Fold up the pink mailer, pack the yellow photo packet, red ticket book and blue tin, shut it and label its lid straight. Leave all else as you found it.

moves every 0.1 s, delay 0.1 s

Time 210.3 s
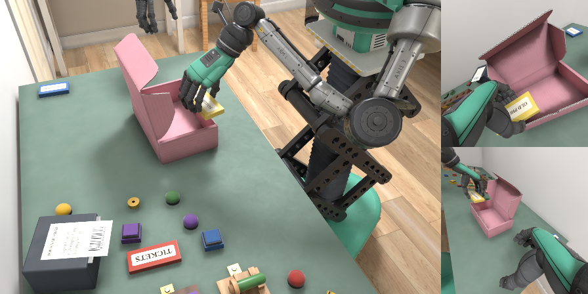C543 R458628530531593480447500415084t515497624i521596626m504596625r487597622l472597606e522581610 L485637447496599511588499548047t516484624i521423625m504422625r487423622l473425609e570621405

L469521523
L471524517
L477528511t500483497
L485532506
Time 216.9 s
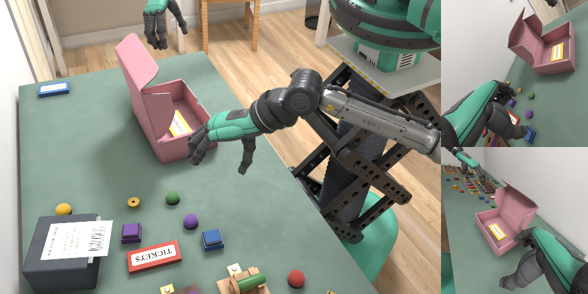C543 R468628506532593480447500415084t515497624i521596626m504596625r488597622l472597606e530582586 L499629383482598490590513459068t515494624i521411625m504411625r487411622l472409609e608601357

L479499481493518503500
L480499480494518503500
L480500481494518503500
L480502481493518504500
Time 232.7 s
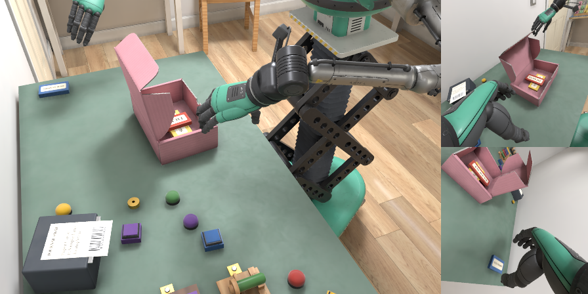C543 R402631511449585485517493402074t515503624i521591625m504591625r488592622l473593607e486597589 L506627415504593537599500488084t515503624i521404626m504404625r487403622l473403606e611590401

R475513478502489517500
R477512480502490516500
R485508487501494511500l500501500
R494503495l500502499
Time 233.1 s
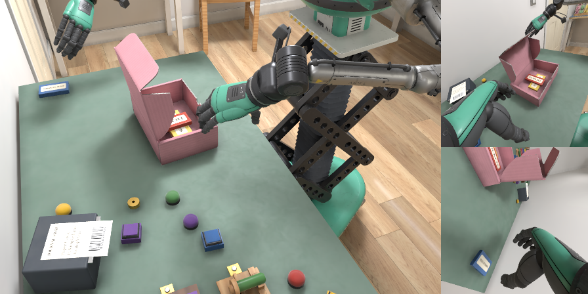C543 R392635503436574480530500405074t515502624i521591625m504591625r488592622l473591608e485598577 L506627414504593537599500488084t515503624i521404626m504404625r487403622l473403606e611590401

hold
hold
hold
hold
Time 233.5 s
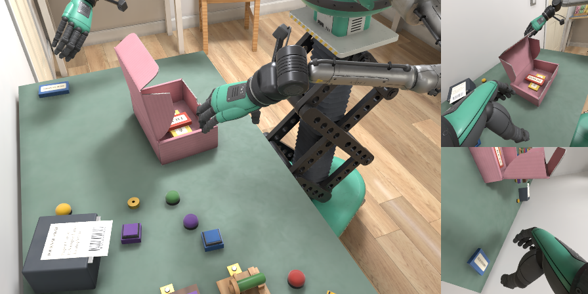C543 R392635503435573479530500405074t515502624i521591625m504591625r488592622l474589609e485598577 L506627415504593537599500488084t515503624i521404626m504404625r487403622l473403606e611590401

R500499500 L500499500
hold
R500498500e498502503 Le500501499
Re497506505 L500499500e500503498
Re496510506 Le500505497
R500498500e496511506 Le500505497
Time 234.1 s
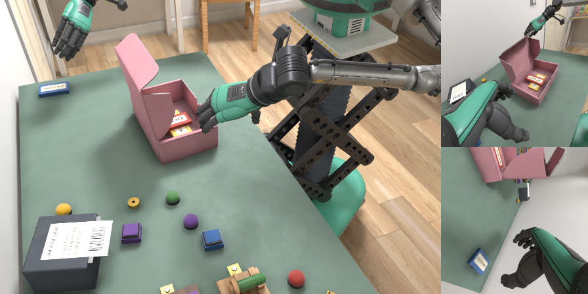C543 R392635503435573480530500405074t515502624i521591625m504591625r488592622l474589609e484600578 L506627415504593538599500488084t515503624i521404626m504404625r487403622l473403606e611591400

Re495513507 Le500506497
Re494514507 Le500508497
R500498500e493516507 L500498500e499511497
Re492516507 Le498516497
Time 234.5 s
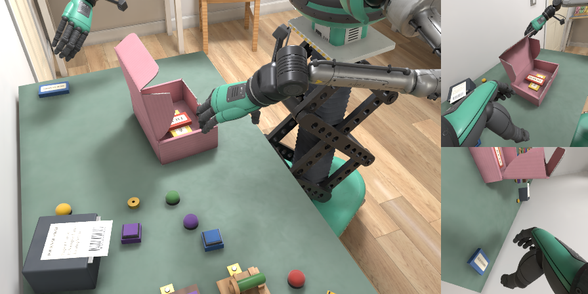C543 R392635503435573480530500405074t515502624i521591625m504591625r488592622l474589609e482606581 L506627415504593537599500488084t515503624i521404626m504404625r487403622l473403606e610594399

Re492518507 Le497521498
Re492518506 Le496524498
Re492518505 Le495525498
Re492517505 Le494524497
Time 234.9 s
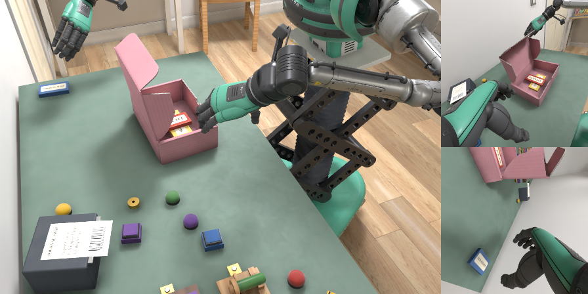C543 R392635503435573479530500405074t515502624i521591625m504591625r488592622l474589609e478613584 L506626415504593537599500488084t515503624i521404626m504404625r487403622l473403606e609604398

Re491517505 Le493523497
R500499500e491518504 L500499499e493523496
Re491519503 Le492522496
R500499500e491518502 Le492520496
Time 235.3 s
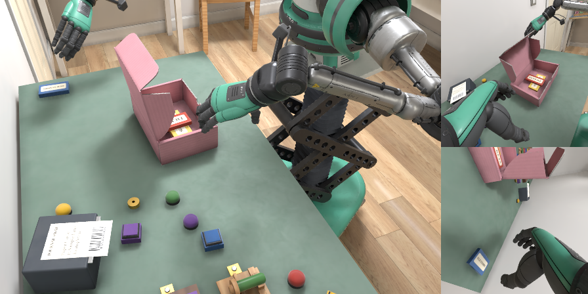C543 R392635503435573479530500405074t515502624i521591625m504591625r488592622l474589609e475621585 L506626414504593537599501488084t515503624i521404626m504404625r487403622l473403606e606613397

Re492516502 Le493517496
Re493513501 L500500500e494514497
R500500501e494511500 Le495511497
Re495509500 Le496508498
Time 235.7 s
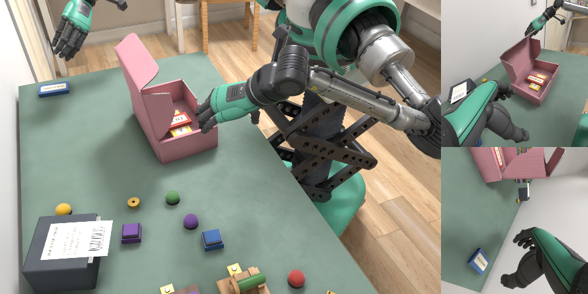C543 R392635503435573479530500405074t515502624i521591625m504591625r488592622l474589609e472627586 L506626414504593537599501488084t515503624i521404626m504404625r487403622l473403606e603620395

R500502500 L500501500
Re498504500 Le498504499
hold
hold
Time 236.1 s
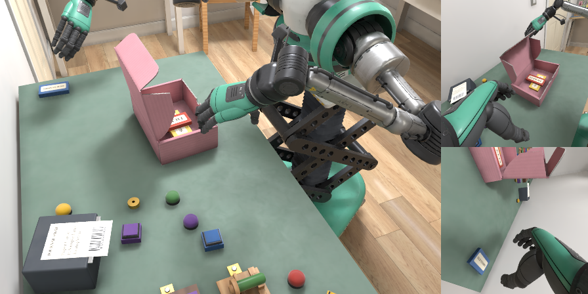C543 R392635503435573479530500405074t515502624i521591625m504591625r488592622l474589609e471629586 L506626414504593537599501488084t515503624i521404626m504404625r487403622l473403606e602621395

hold
hold
R498504500
R485517497
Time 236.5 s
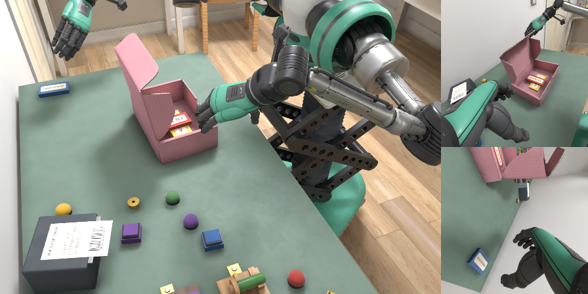C543 R392635503435573479530500405074t515502624i521591625m504591625r488592622l474589609e471628586 L506626414504593537599501488084t515503624i521404626m504404625r487403622l473403606e602621395

R471532494500501500500
R465541493500502499500
R467541494500503500500
R477540496
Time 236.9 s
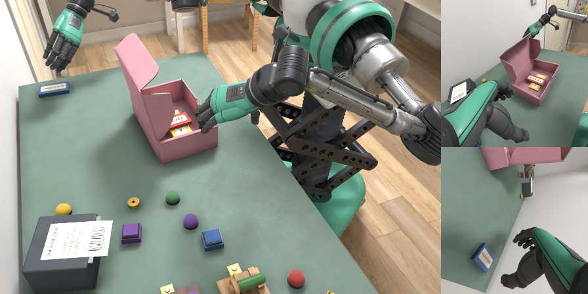C543 R381647501435574480529500404074t515502624i521591625m504591625r488592622l474589609e469630575 L506627414504593537599500488084t515503624i521404626m504404625r487403622l473403606e602621395

R487539498
R495533500
R498525500
R500518500
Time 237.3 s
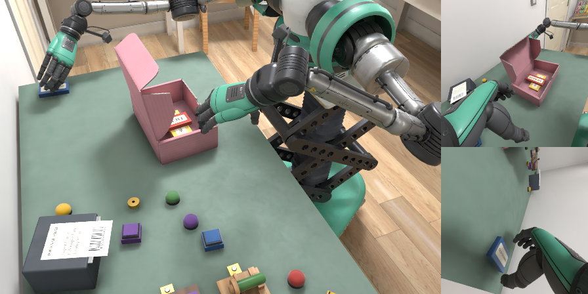C543 R376662500435573481528500404074t515502624i521591625m504591625r488592622l474589609e470635571 L506626414504593537599500488084t515503624i521404626m504404625r487403622l473403606e602621395

R501514500
R501508500
R500504501
hold
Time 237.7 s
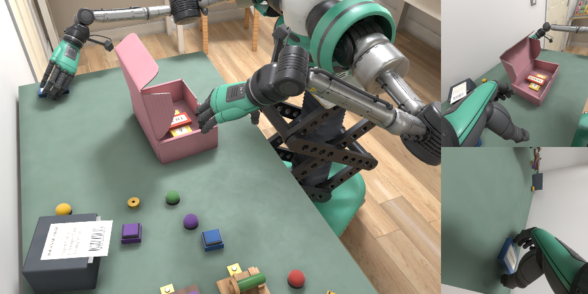C543 R376666500434573481528500404074t515502624i520591625m504591625r488592622l474589609e471636571 L506626415504593537599501488084t515503624i521404626m504404625r487403622l473403606e602621395

Rt500505500i501496500m500497500r500498500l499499500
Rt500510500i501490500m500492500r500492500l499493500
Rt500514500i501486500m500488500r500488500l499491500
Rt500513501i501486501m500488500r500488500l499492499
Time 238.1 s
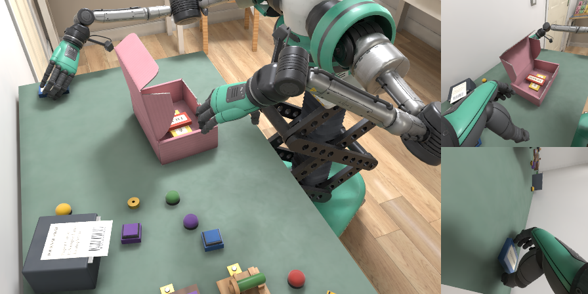C543 R376666500434573480528499404062t515509624i520588625m504586625r488586622l473583610e471636571 L506627414504593537599501488084t515503624i521404626m504404625r487403622l473403606e602621395

Rt500510500i501487500m500489500r500489500l500498499
Rt500502500i501497500m500500499r500496500l500499500
Rt500508498i501496499m500500499r500498500l500499500
Rt501515497i501493499m500498499
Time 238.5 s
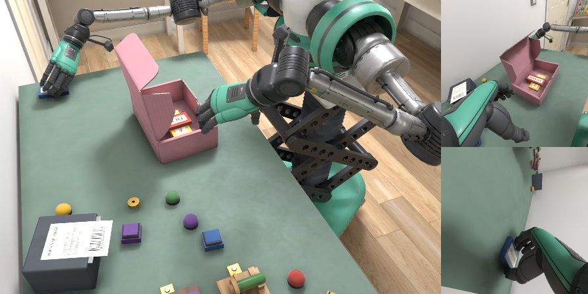C543 R376666500434573480528499404047t516517624i520580625m504578625r488575622l473579609e471636571 L506627414504593537599501488084t515503624i521404626m504404625r487403622l473403606e602621395

R499502501i501491499
R500495501t501514497i501488499m501494499r500498500l500497500
R500485501t500513498i501487499m501494499
R500471501t500514498r500498500
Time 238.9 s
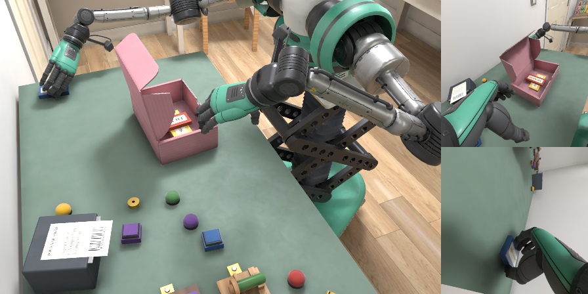C543 R376665500435573481528500404043t516520624i521580625m504577625r488574622l473576609e470635572 L506627414504593537599500488084t515503624i521404626m504404625r487403622l473403606e602621395

R504461501
R515458504t501515497i499490499e498488519
R527460507
R535463510
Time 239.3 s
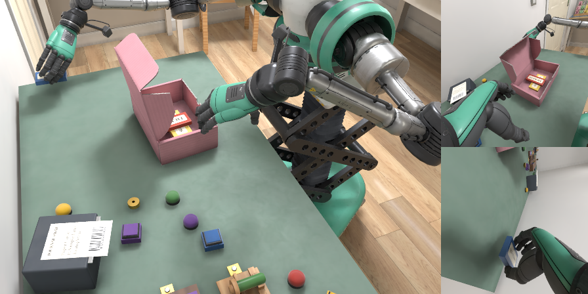C543 R379650501434573481527500404043t515520624i521579625m504577625r488573622l473575609e470631578 L506627414504593538599500488084t515503624i521404626m504404625r487403622l473403606e602621395

R537466510
R526478506
hold
Rt502515497i500489499
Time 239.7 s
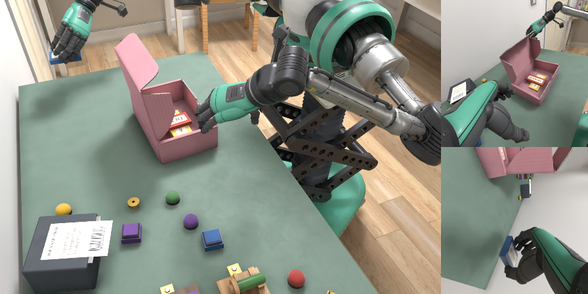C543 R392639504434573481528500404043t515520624i521580625m504577625r488573622l473575609e472631587 L506626415504593537599501488084t515503624i521404626m504404625r487403622l473403606e602621395

hold
hold
R501499501
R500500501
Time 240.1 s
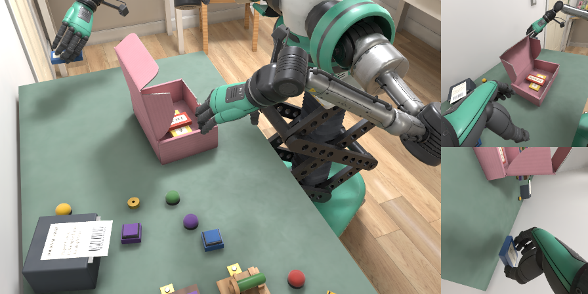C543 R391639504434573481528500404043t516520624i521580626m504577625r488573622l473575609e472631587 L506627414504593537599500488084t515503624i521404626m504404625r487403622l473403606e602621395

L500501500
R500501500e502494500 Le503496501
Re504491500 Le504492502
R501499500500500500500e506488499 L501500501e506488503
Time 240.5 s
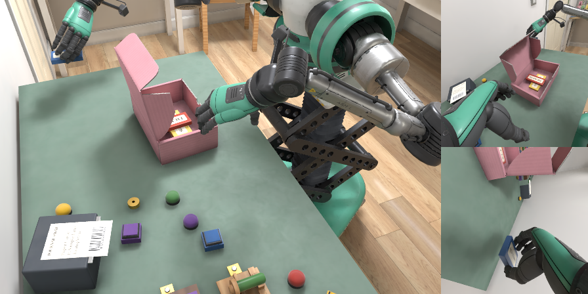C543 R391639504435573481528500404043t516520624i521580626m504577625r488573622l473575609e472629587 L505627414504593538599500488084t515503624i521404626m504404625r487403622l473403606e603620395

Re506489498 Le506489503
R500502500e507487499 Le506486503
Re507486498 Le507484503
Rt503515497e508484497 Le507482504
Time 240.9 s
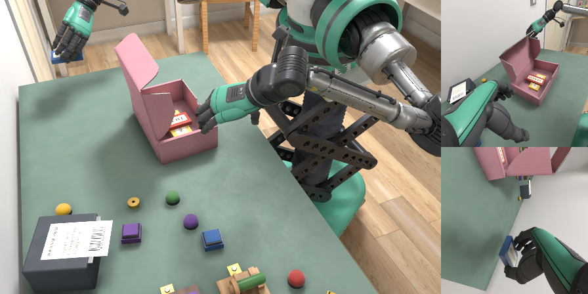C543 R391639504435573481528500404043t516520624i521580626m504577625r488573622l473575609e475624587 L506627415504593538599500488084t515503624i521404626m504404625r487403622l473403606e605614397

Re509483496 Le508479504
Re509482496 Le508477504
Re509483495 Le507476503
Re508482494 L501501501e507476503
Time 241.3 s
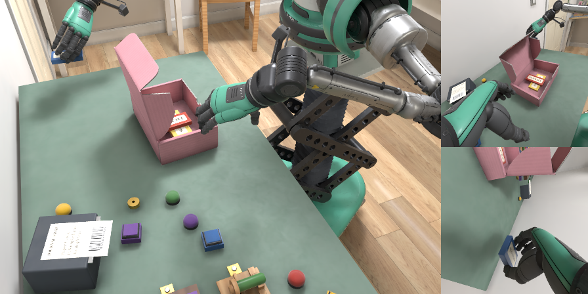C543 R391639504435573481528500404043t517520624i521580626m504576625r488573622l473575609e479616585 L506627414504593538599500488084t515503624i521404626m504404625r487403622l473403606e608605398

R500500500e508482494 Le506474502
Re508482493 Le505474502
R501500500e508482493 Le504474502
Rt500515497i499489498e508481492 L500499500e503477502
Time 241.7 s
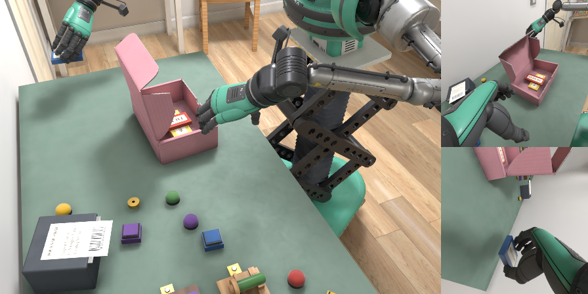C543 R391639504435573481528500404043t517520624i521580626m504576625r488573622l473575609e482609582 L506627415504593538599500488084t515503624i521404626m504404625r487403622l473403606e610594399

Re507481491 Le502483503
Re507483491 Le501490503
R501499500e505486492 Le500494503
Re504488493 L500499500e500496503
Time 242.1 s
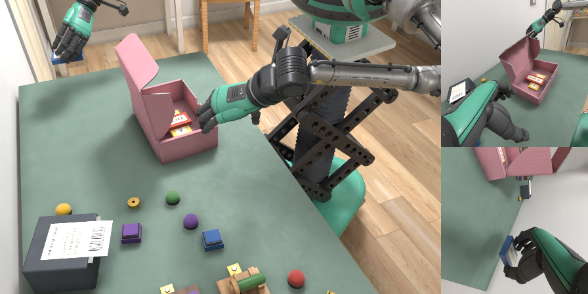C543 R391639504435573481528500404043t517520624i520579625m504576625r488573622l473575609e484602579 L506627415504593538599500488084t515503624i521404626m504404625r487403622l473403606e611589400

Re503489495 Le500496502
R500499500e502491495 L500498501e500496502
Re502494497
hold
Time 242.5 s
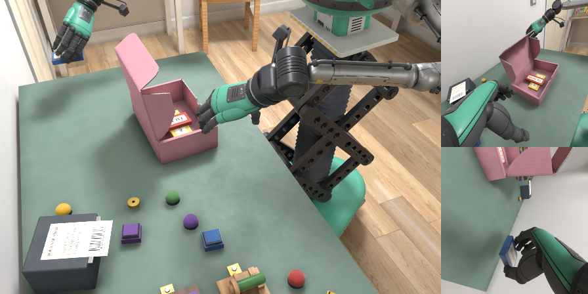C543 R391639504435573481528500404043t517520624i520579625m504576625r488573622l473575609e486598577 L506627415504593538599500488084t515503624i521404626m504404625r487403622l473403606e611588401

hold
hold
R518486500500499500500
R538475500500498500500
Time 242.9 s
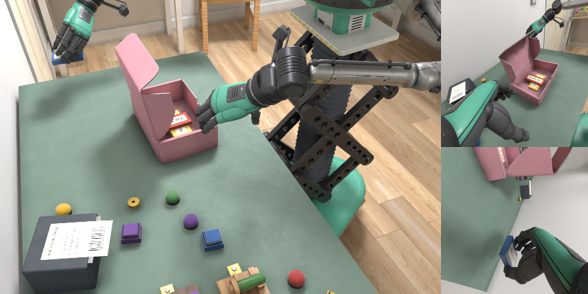C543 R392639504435573481528500404043t517520624i520579625m504576625r488573622l473575609e486599579 L506627415504593538599500488084t515503624i521404626m504404625r487403622l473403606e611588401

R552473501500498500500
R555479500500497500500t499515497m501496500
R556488499500497500500
R556495499499497500500
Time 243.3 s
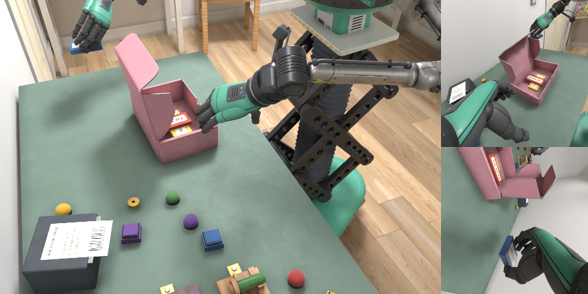C543 R412630504435573479531501405043t516520624i520580625m504577625r488573622l473575609e491600598 L506627415504593537599500488084t515503624i521404626m504404625r487403622l473403606e611588401

R557500499499497499500
R558501499500497499500e515497529
R559501500500497499500
R558501499500497500500
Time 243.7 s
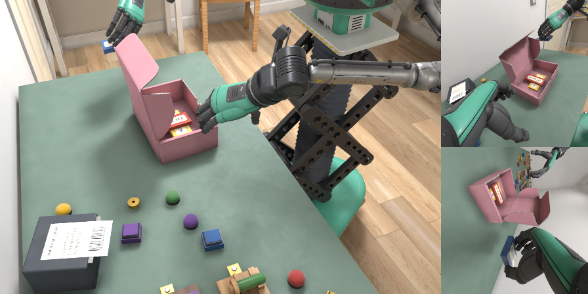C543 R435630504436573477534500406043t515520624i521580625m505577626r488573622l473575609e497599610 L506627415504593538599500488084t515503624i521404626m504404625r487403622l473403606e611588401

R554503495
R549504489500497499500t502515497
R542505480500497499500
R536505472500497500500
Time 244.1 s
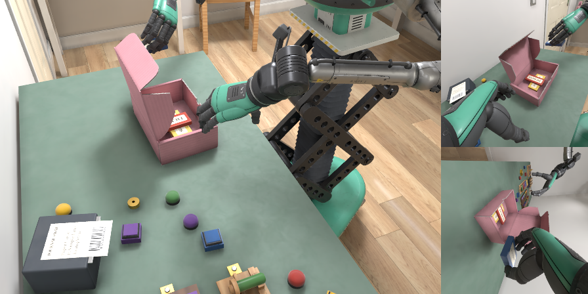C543 R456631501437573474538500408043t516520624i521580625m505577626r488573622l473575609e501601613 L506627415504593537599500488084t515503624i521404626m504404625r487403622l473403606e611588401

R528505462500497500500
R522507455500497500500
R517508450500497500500
R513510448
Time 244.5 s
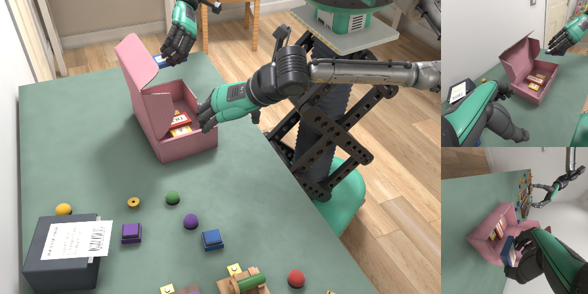C543 R467634485438573472542501409043t516520624i521580625m505577626r488573622l473575609e498610598 L506627415504593537599500488084t515503624i521404626m504404625r487403622l473403606e611588401

R507513449500498500500
R502516453
R496520458499499500500
R493525463
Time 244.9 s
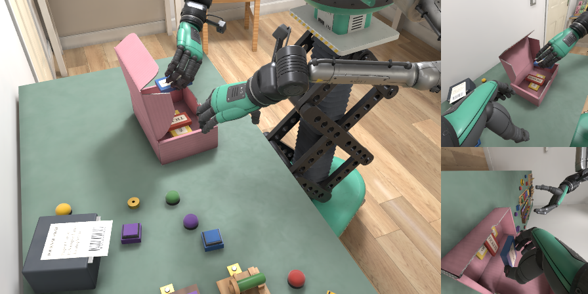C543 R470640465439573471543501410043t516520624i521580625m505577626r488573622l473575609e497616579 L506627415504593537599500488084t515503624i521404626m504404625r487403622l473403606e611588401

R492531475
R494534486
R496529496
R498521499
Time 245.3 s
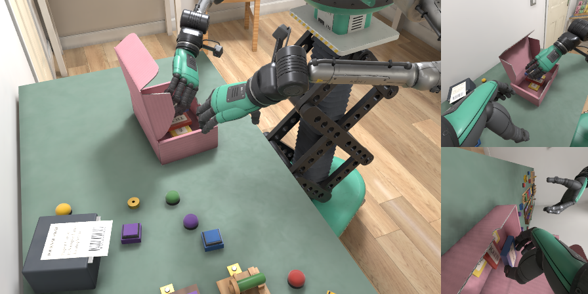C543 R467653455439573470544500410043t516520624i521580625m505577626r488573622l473575609e499619572 L506627414504593537599500488084t515503624i521404626m504404625r487403622l473403606e611588401

R500516501
R500512501
R500507501
hold
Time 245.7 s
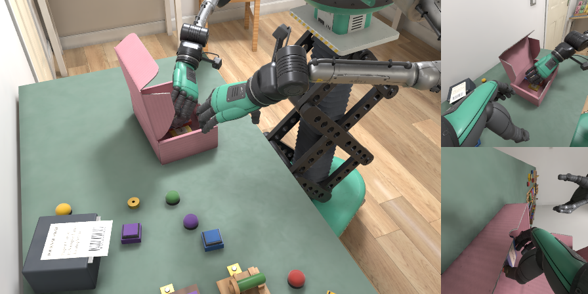C543 R467659455439573470544500410043t516520624i521580625m505577626r488573622l473575609e500620572 L506627415504593537599500488084t515503624i521404626m504404625r487403622l473403606e611588401

hold
R500500500t502511498i499492499m500496499 L499500502500498500500
R500499500t501504500i500497500m500499500 L497501503501496500500t500498500i500501500m500502500r500502500l500502501
Rt500499500i500501500m500501500r500501500l500501500 L497501504501495500500t500497501m500501500
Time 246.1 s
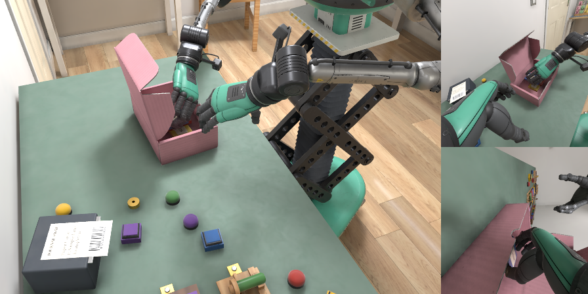C543 R467659455439573470544500410043t517519624i520580625m504576625r488573622l473575609e500620572 L506627415504593538599500490084t515503624i521404626m504404625r487403622l473403606e611587401

R501497501 L497502505501495500500t500491501i500504501m500502500
R501496501t499500500i500501500m500502500r500502500l500502500 L497501505501495500500t500500499i500499500m501500500r500501500
R501492501t500499500i500501500m500503500r500502500l500502500 L496501505501494500500t500496500i500501500m500502500r500503500l500502501
R502475502t500495500i500505500m500505500r500506500l500506500 L496501505501494500500t500502499i500499499m500502500r500502500
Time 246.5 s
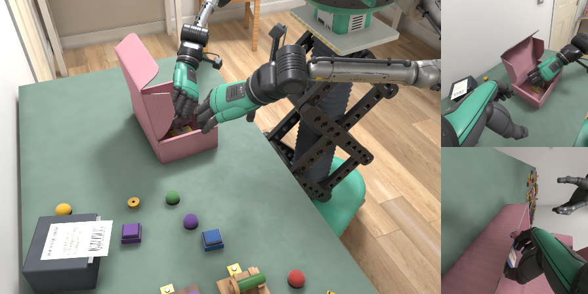C543 R467658455439573470544500410047t516518624i520582625m504578625r488574622l473576609e500620572 L504627417501592539600500497077t515498625i521406626m504406625r487405622l473405607e612587401

R504459507t499490500i500508500m500507500r500512500l500511500 L497502504501495500500t500500499i500502500m500502500r500502500
R507455519i500505500 L497501504501495500500t500499500i500499500
R511462531t499495500i501500500 L497501504501495500500t500491501i500503501m500503500r500503500l500502501
R512466539i500497500l500501500 L496501505501495500500t500498501i500503500m500503500
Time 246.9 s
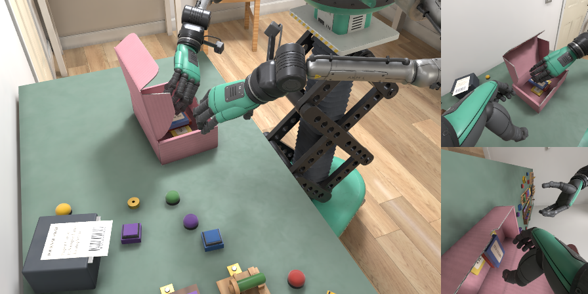C543 R469643460438573470544500410063t515509624i521588625m504585625r488586622l473588609e497616579 L502628418498591541600500505075t515497624i521406626m504408625r487408622l473407608e612586401

R513466540 L496502505501495500500t500501500i500502500
R511462536i500499500 L496501505502495500500i500501499
R509459531500501499500 L497501504501495500500t500499499i500502499m500503500r500503500l500502501
R505463525500504497500 L497501504501494500500i500503500
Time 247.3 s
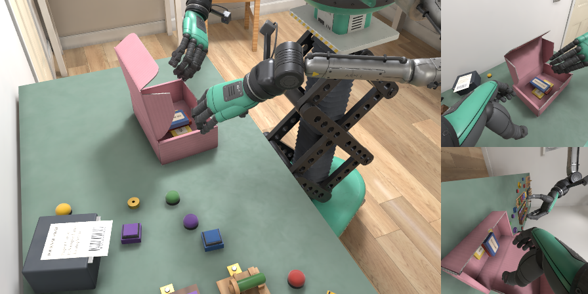C543 R474628475438573470544500410062t515508624i521586625m504585625r488586622l473588609e496611592 L501629421495590543599500512071t515496625i521409626m504410625r487410622l473409608e612587401

R502470520499507496500 L497502504501494500500t500499500i500501500m500501500
R499479514497511494500 L496502504501495500500t500493500i500505500m500503500
R497486509496515492500t500498500i500502500m500503500r500502500l500501500 L496501504501495500500t500497500i500502500r500502500l500502500
R495491505495517491500 L496501504501495500500m500501500l500503500
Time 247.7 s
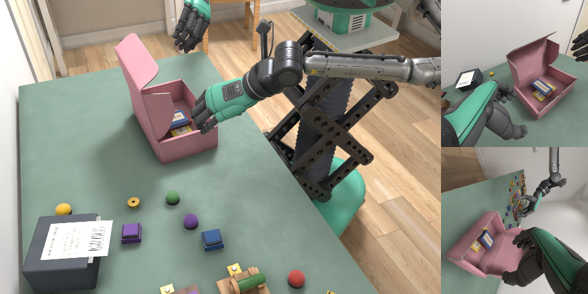C543 R475617483440576475533494406063t515508624i521586625m504585625r488586622l473588609e496609595 L499630422492590543598500519062t515490624i521414625m504414625r487413622l473411609e612587401

R494491504495517491500t500498500l500502500 L496501503501495500500i500501500m500501500r500502500
R495492503495516491500 L496501503501495500500t500501500
R495492503495517491500t500497500i500502500m500502500r500502500l500502499 L496501504501495499500t500498500i500502500m500503500r500503500l500502500
R495492503495517491500 L496502504501495499500i500501500m500501500
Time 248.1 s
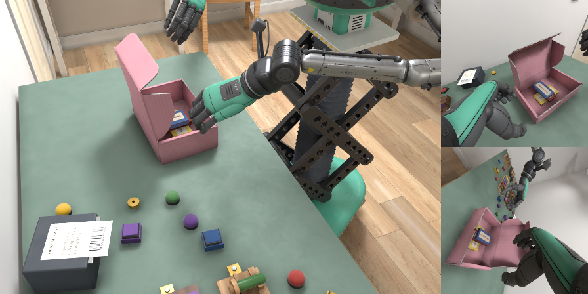C543 R473614485445582483509485402067t515506624i521588625m504588625r488588622l473589609e496611593 L497630423489589544596499526061t515491624i521415625m504415625r487415622l473413609e611589401

R495491503495517491500i500502500r500502500 L496501504501494500500t500492500i500504500m500502500
R496491503495516491500 L496501504501494500500t500498500i500501500m500501500
R496491502495516491500t500498500i500502500m500502500r500502500l499505498 L497502504502495500500t500494500i500504500m500503500r500503500l500502500
R496490502495517491500i500502500r500502500 L496502504502495500500t500501500i500502500r500502500
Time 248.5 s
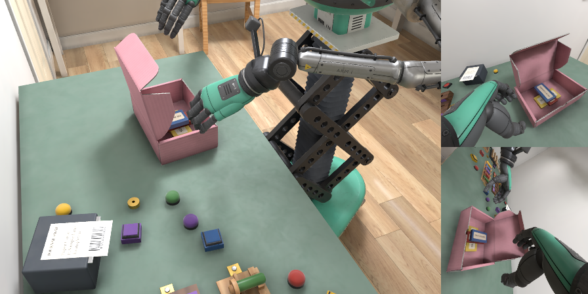C543 R471611486453588489483478404071t515504624i521590625m504590625r488590622l473588609e496613588 L496631425486589544594498534053t515486624i521417625m504418626r487417622l473415609e610591402

R495490501495517491500e497500486 L496501503501495500500t500496500i500502500r500502500
R496490501495517491500 L496501503501495500500t500502500
R495490501495516491500t500498500i500502500m500502500r500502500l499506498 L496501503501495500500t500499500i500503500m500503500r500503500l500503500
R496490500495516491500 L496502504501495500500t500498500i500502500m500502500
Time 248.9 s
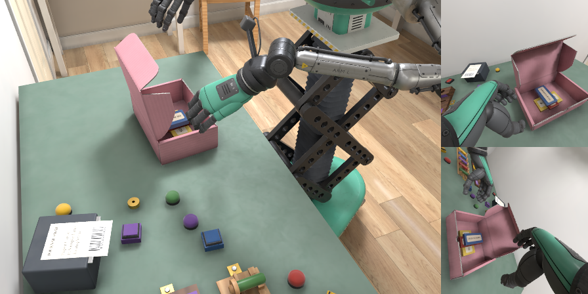C543 R470607487463592492458475413074t515502624i521592625m504592625r487592622l473590609e495613583 L494631426483588545591497540050t515484624i521420625m504420626r487420622l473418609e609593402

R495490500495517491500m500502500 L496501503501495500500t500492499i500504499m500502499r500504500l500504500
R495490499496517491500i500501500 L497502503501495500500t500501500i501500500m500501500
R495489499496516491500t500497500i500503500m500503500r500503500l500502499 L497502503501495500500t500496500i500504500m500503500
R495489496495516491500l500502499 L497504504500496500500t500502500i500501500m500502500
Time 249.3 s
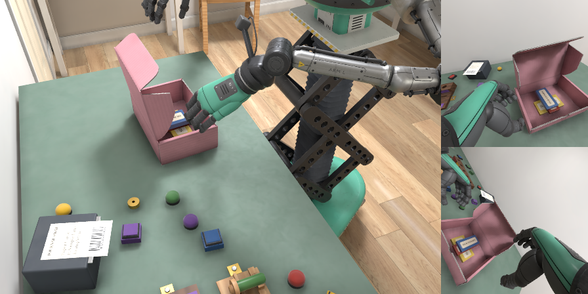C543 R468604487473596493436477427079t515500624i521594625m504594625r487594622l472595607e494613575 L492632427479587545588497547044t515481624i521423625m504422625r487424622l473422609e608596403

R493490493495515492500 L497505504500497500500t500496500i500502500
R492492486496514493500 L497506503500498500500t500502500
R491494479498512495500 L498507503501498500500
R491497468498510497500e494486470 L498508503
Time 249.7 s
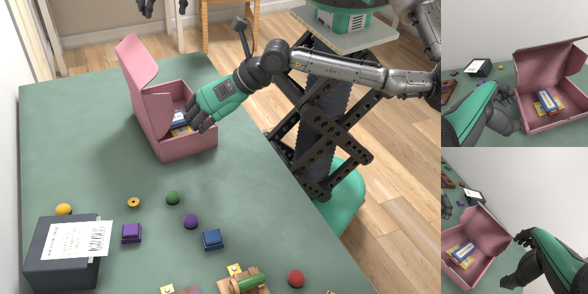C543 R466600483483598492420481444084t515497624i521596625m504596625r487596622l473595607e493611564 L491634429478587544586496551041t515480624i521425625m504424625r487424622l473422609e607599404

R489499460499508498500e490477473 L499509503
R488501453499506499500e487467474 L499510502
R487502449499505500500e489462472 L499510503
R486503447499504500500e497468465 L499511504
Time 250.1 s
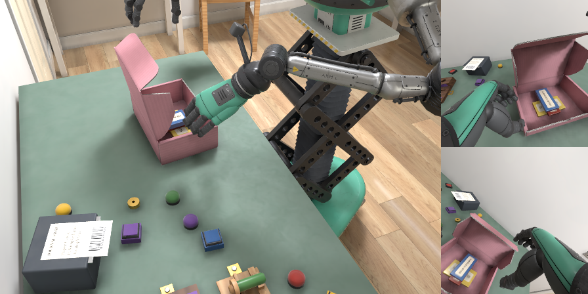C543 R461600466485599492413483453084t515497624i521596625m504596625r487596622l473595607e489599552 L490638430477586545586496551042t515482624i521425625m504424625r487424622l473422609e607601405

R487503449500504500500e505476461 L499509503
R492502467 L499506501
R497500486
R499499499 L500499501
